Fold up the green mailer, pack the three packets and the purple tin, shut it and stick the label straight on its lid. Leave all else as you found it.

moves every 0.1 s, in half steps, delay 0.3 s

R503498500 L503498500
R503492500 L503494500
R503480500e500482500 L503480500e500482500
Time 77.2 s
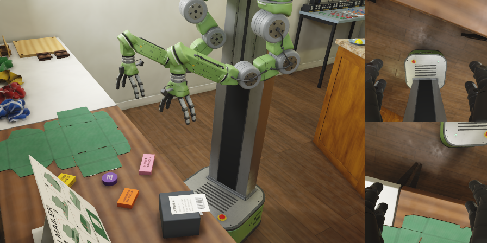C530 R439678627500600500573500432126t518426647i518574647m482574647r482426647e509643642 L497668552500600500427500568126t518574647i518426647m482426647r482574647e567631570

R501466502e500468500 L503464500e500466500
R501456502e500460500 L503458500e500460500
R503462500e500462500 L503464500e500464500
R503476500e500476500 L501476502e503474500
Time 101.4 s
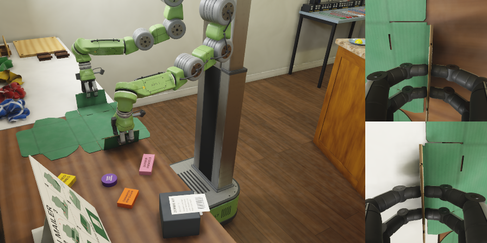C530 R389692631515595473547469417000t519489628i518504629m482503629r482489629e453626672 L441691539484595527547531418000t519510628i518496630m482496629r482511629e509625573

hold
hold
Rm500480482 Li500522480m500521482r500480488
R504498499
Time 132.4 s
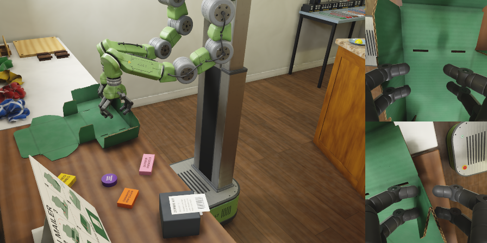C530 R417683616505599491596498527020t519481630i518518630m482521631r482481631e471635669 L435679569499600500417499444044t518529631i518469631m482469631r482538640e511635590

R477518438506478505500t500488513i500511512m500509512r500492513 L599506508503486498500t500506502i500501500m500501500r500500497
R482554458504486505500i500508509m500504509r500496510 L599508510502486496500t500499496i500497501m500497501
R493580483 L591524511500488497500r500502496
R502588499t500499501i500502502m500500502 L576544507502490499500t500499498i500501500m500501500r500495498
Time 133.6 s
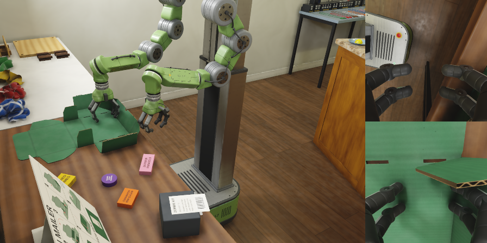C530 R411699597500600500587500549071t519457645i518544644m482544644r482458645e462637654 L470697566499600502429501430039t518528630i518473630m482472630r482527630e537643598

Ri500497502m500497502r500499502 L449500485501500502500r500501500
Rr500498502 L444500491504500502500
Ri500497502m500496502 L447500501505500504500
Ri500497502 L452502512508500504500t500498500i500501500m500502500r500498500
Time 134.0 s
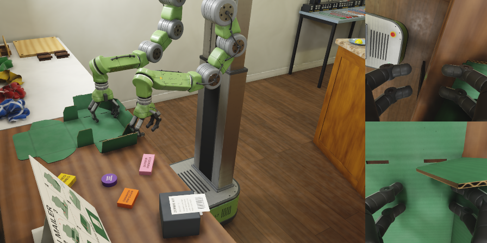C530 R411699597500600500587500549071t519458645i518545644m482545644r482458644e462637654 L460697560499600502429501430039t518528630i518473630m482472630r482527630e527643593

Ri500496502m500496502r500498502 L461502521508500504500i500503499m500503499r500496499
L470502527506500505500t500495498i500508497m500508497r500492497
Ri500496502 L478502528t500490496i500515494m500514494r500486494
Rm500495502 L484502526t500490496i500514494m500515494r500485493
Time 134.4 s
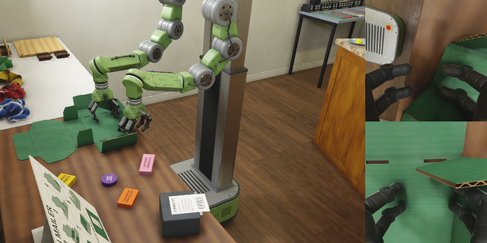C530 R411699597500600500587500549071t519457645i518544645m482544645r482458645e462637654 L451697561497600506429502430039t518527630i518473630m482473630r482528630e521642590

Ri500495502r500497502 L488500524t500490496i500515493m500517491r500483492
L488498521t500496499i500507498m500513494r500491497
L490496517t500498500r500495499
Rm500495501 L492496516t500502501i500497503m500505497r500500502
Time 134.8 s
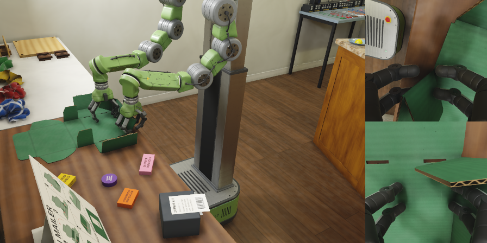C530 R411698597500600500587500549071t519457645i518544645m482544645r482458645e462637654 L447698567495600509429502430016t518518627i518486625m482481628r482516626e520642591

L492498520t500498499i500501500m500509494r500495499
Rr500496501 L494500522t500499499i500501500m500508495r500496499
Ri500494500m500494500 L490500520t500489498i500509498m500515494r500487497
Lt500491499i500507499m500513495r500489498
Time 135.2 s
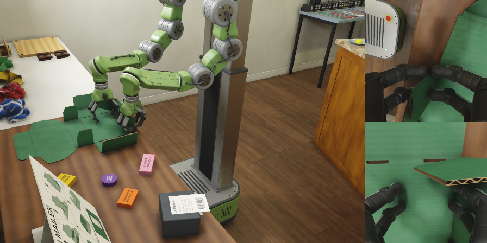C530 R411698597500600500587500550071t519457645i518544646m482544646r482458645e462637654 L447698570495600508429502430008t518515626i518492624m482486627r482512624e521642592

Lt500493499i500503501m500511495r500491499
Lt500496499i500500501m500509496r500495500
Ri500496501r500496502 Lt500498500i500497502m500506497r500498501
Lt500500501i500494503m500503499r500501502
